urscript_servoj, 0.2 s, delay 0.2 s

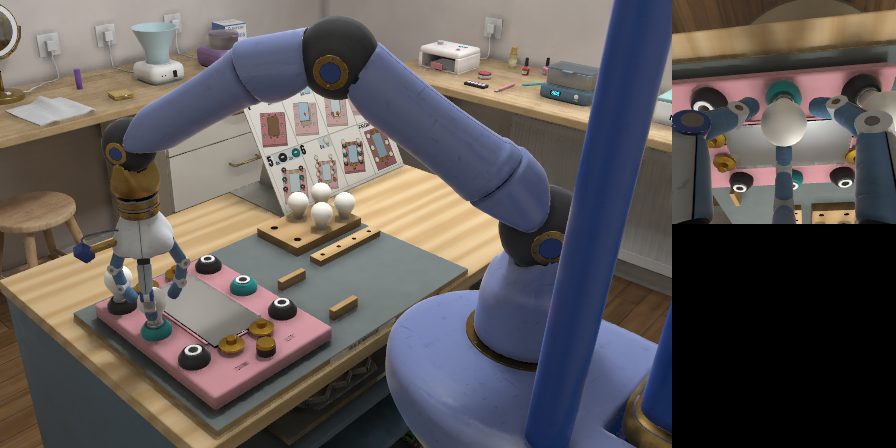R joints -39 47 -9 77 8 58 62, 503 303 103, 0 -1 -100, 82 -57 0, 54, tips 0 -35 147, 30 18 146, -30 17 147. Torso joints 571. Base. Camera -315 753 696, 61 -64 -46, -72 -69 1
servoj([-0.6777, 0.8153, -0.1628, 1.3430, 0.1443, 1.0189, 1.0906])
rq_move(159)
set_thumb([0.000, -0.035, 0.147])
set_index([0.030, 0.018, 0.146])
set_middle([-0.030, 0.017, 0.147])
set_torso([0.571])
set_base([0.000, 0.000, 0.0000])

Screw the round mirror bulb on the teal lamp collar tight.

servoj([-0.5485, 0.8103, 0.0472, 1.3410, -0.0323, 1.0168, 0.2927])
rq_move(160)
set_index([0.029, 0.017, 0.146])
